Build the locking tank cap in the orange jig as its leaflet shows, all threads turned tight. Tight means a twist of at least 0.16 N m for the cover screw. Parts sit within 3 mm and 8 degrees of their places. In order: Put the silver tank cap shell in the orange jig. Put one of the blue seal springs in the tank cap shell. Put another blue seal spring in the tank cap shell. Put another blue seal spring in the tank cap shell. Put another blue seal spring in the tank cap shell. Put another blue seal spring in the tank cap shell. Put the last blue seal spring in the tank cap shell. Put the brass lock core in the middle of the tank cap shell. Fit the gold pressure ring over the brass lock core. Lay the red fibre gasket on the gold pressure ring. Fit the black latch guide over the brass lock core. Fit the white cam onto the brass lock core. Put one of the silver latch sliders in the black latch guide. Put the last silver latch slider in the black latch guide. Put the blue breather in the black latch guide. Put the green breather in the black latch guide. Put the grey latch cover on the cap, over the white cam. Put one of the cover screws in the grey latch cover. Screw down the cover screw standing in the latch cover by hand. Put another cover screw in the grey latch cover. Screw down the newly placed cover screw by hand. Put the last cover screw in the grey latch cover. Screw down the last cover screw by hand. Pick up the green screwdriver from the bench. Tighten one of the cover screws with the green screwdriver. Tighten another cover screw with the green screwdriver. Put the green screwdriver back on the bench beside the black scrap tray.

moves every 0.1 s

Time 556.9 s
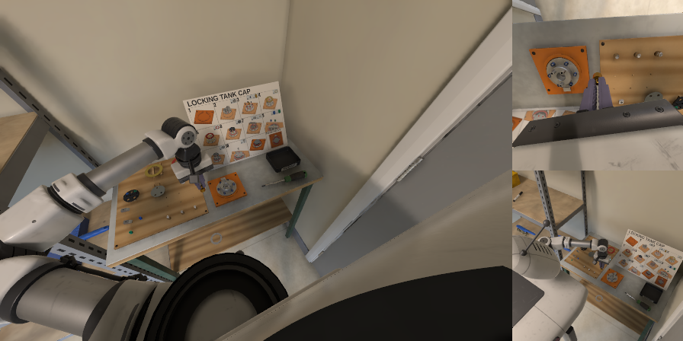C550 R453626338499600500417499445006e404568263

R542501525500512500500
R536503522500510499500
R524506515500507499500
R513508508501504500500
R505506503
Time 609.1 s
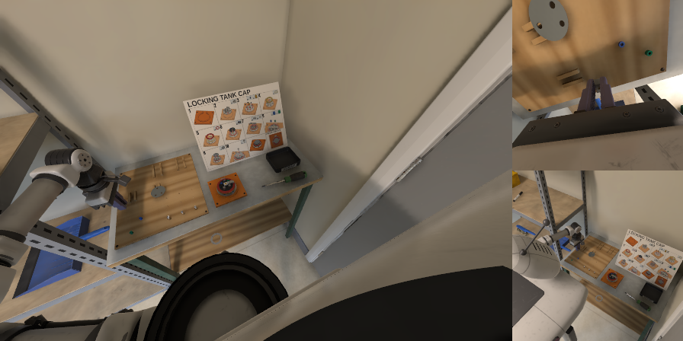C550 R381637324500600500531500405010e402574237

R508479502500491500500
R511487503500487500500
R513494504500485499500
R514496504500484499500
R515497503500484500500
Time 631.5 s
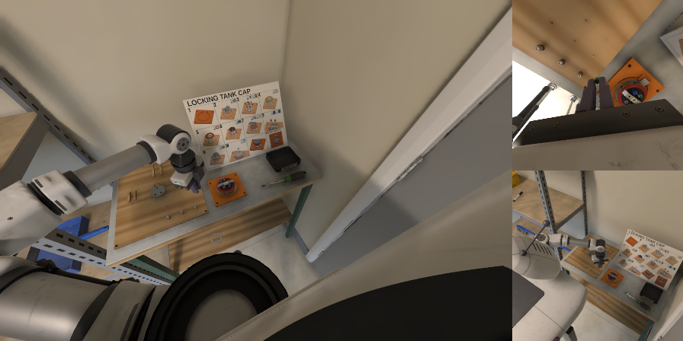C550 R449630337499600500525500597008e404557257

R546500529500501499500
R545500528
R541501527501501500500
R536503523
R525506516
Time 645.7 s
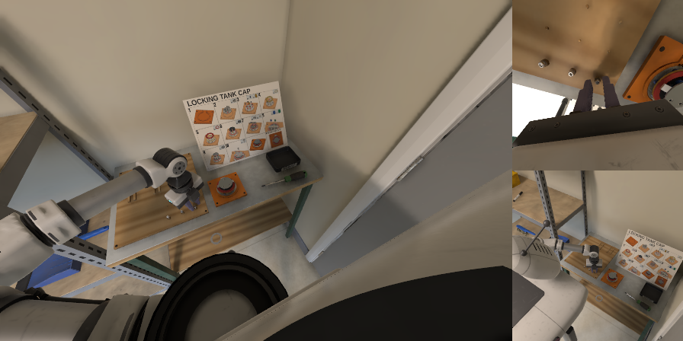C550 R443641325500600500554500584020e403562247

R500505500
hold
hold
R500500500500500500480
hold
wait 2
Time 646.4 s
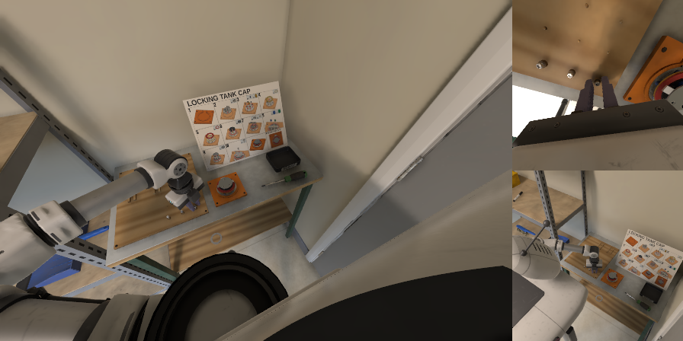C550 R443642326500600500554500584009e403563247

hold
hold
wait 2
R500491500
R501482500
R503474503
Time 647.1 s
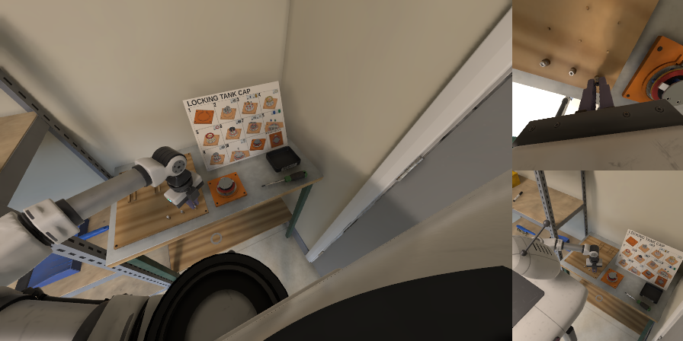C550 R443638326500600500554500584008e403561247

R507471508500502500500
R517476519500505500500
R527485529500507500500e504497540
R534493536500509500500e506502550
R536498538500510500500
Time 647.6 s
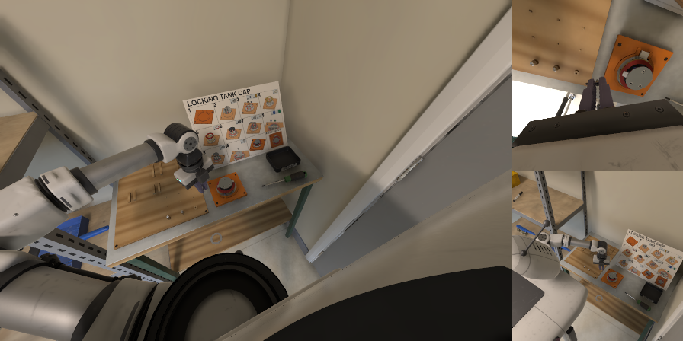C550 R454628337500600500562500579008e405557262

R535501537500510500500
R531504532500508500500
R522507522500505500500
R512508512501503500500
R504505505
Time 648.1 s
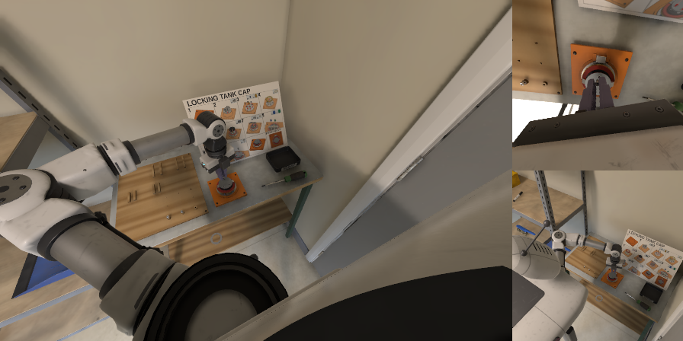C550 R467631351499600500571501570008e411559282

hold
R500500500
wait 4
R500504500
R500507500
R500509500
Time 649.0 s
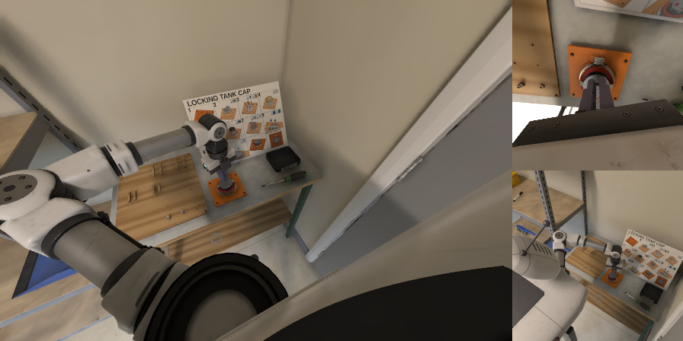C550 R468632352500600500571500570008e411560282

R500508500
hold
hold
hold
R500501500499523500500
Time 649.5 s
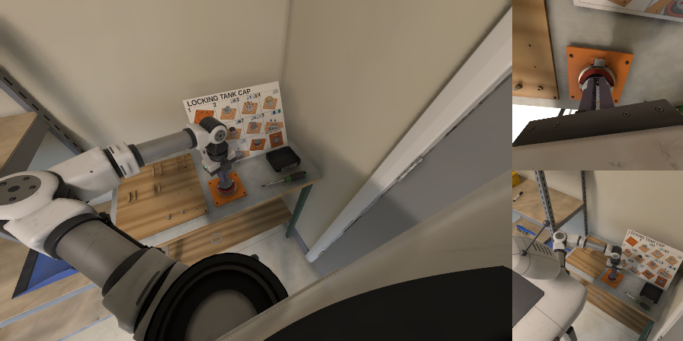C550 R468634352499600500571500570008e411561283

R500501500499546500500
R500501500500555500500
R500501500500555499500
R500501500500556500500
R500501500500556500500
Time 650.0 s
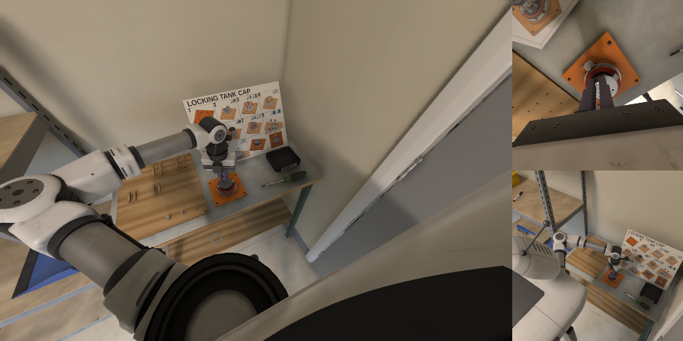C550 R468634352500600500599500484008e410563283

R500501500500556500500e499508500
R500501500500556500500
R500501500500556500500
R500501500500556500500
R500501500500556500500
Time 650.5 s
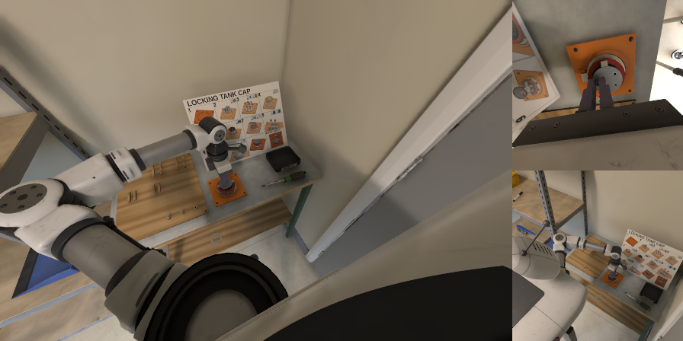C550 R468634352500600500537500407008e410566282

R500501500500556500500
R500501500500556501500
R499501500500556501500
R500501500500556500500e500507501
R500501500500555500500
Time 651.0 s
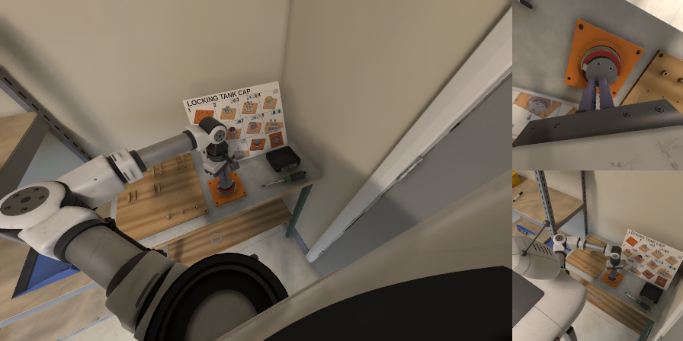C550 R468635352500600500439500420008e410568282

R500501500500555500500
R500501500500556500500
R500501500500556500500
R500501500500556500500
R500501500500556501500
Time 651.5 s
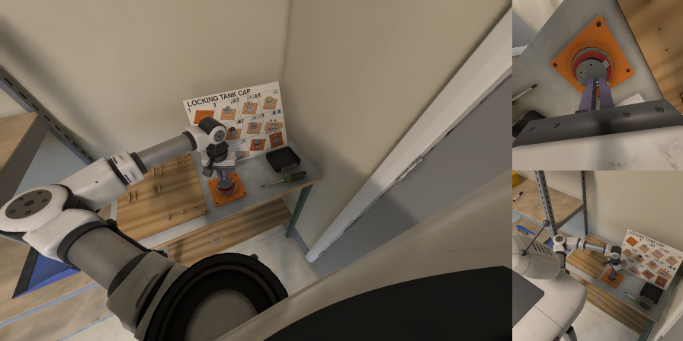C550 R468635352500600500401500510008e409570282

R500501500500552501510
R500501500500533500504
hold
hold
R500500500
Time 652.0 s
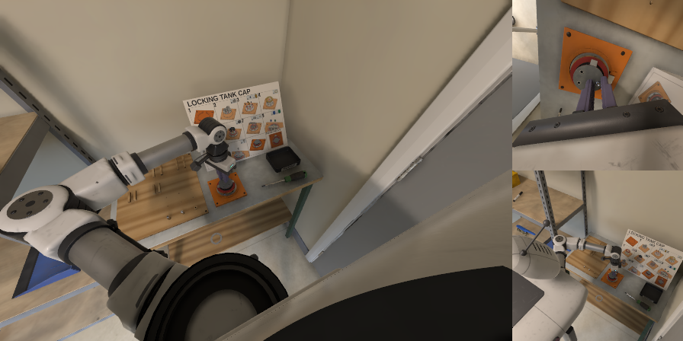C550 R468635352500600500418500557012e409570282

hold
hold
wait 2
R500500500500479500500e500502500
R500500500500457500500
R500500500500448500500
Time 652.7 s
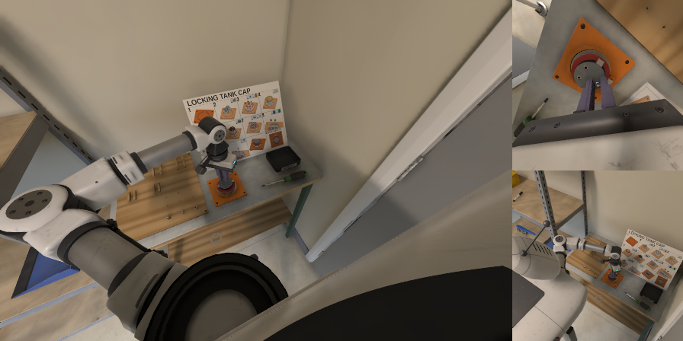C550 R468634352500600500402500520012e409570282

R500500500500447500500
R500500500500447500500
R500500500500447500500e500499500
R500500500500447500500
R500500501500447500500
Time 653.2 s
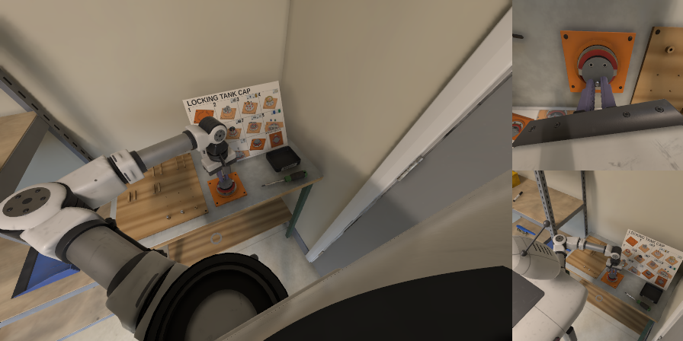C550 R468634351499600500429500430012e410568282

R500500501500447500500
R500500500500447499500
R500500500501447500500
R500500500500447500500e500499500
R500500500500447500500
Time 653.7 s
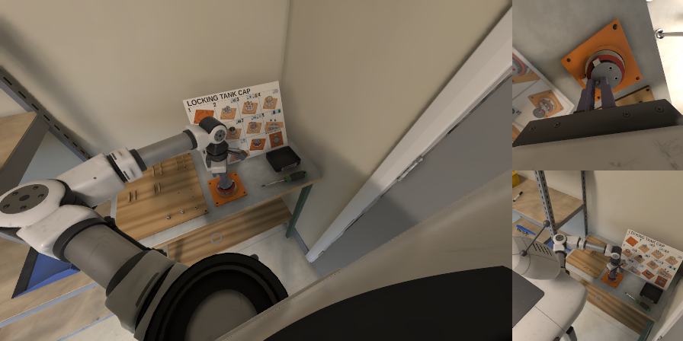C550 R468635352500600500519500402012e410566283

R500500500500447500500
R500500500500447500500
R500500500500447500500
R500500500500447500500
R500500500501447500500e500497499
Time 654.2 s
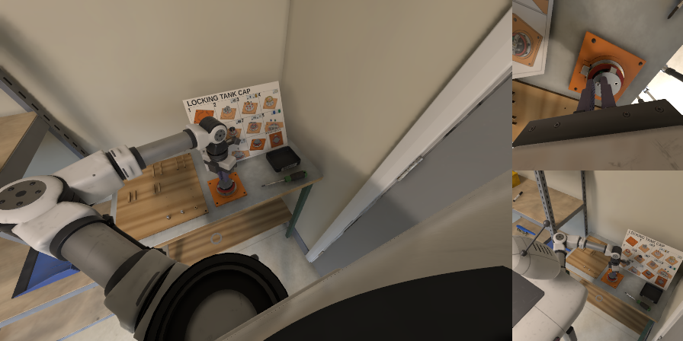C550 R468635352500600500592500461012e410564283

R500500500501447500500
R500500500500447500500
R500500500500447500500
R500500500500447500500
R500499500500447500500e500499500
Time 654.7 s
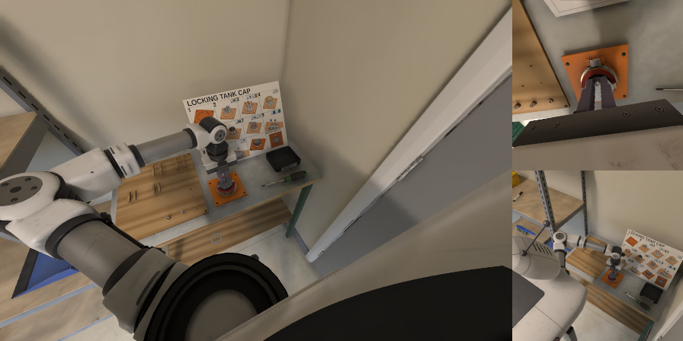C550 R468634352500600500583500555012e411561283

R500500500500447500500
R500500500500447500500
R500500500500447500500
R500500500500447500500
R500500500500447500500
